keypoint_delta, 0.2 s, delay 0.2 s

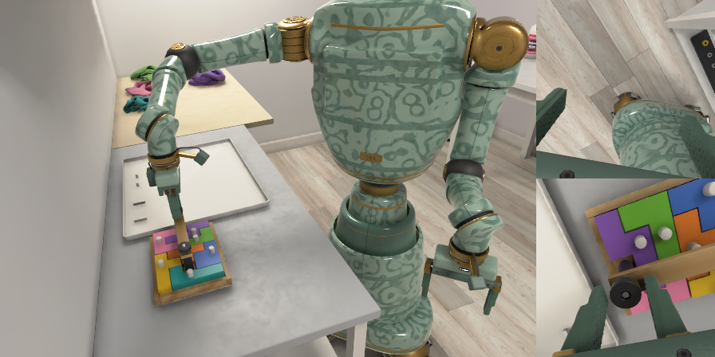R -257 507 749, 0 100 0, 21 0 -98, 37. L 357 664 573, 0 100 0, -89 0 45, 110. Base. Camera 1373, -4 51 86, 100 7 0

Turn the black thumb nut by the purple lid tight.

R500500500509499483492499515 L500500500 B500500500
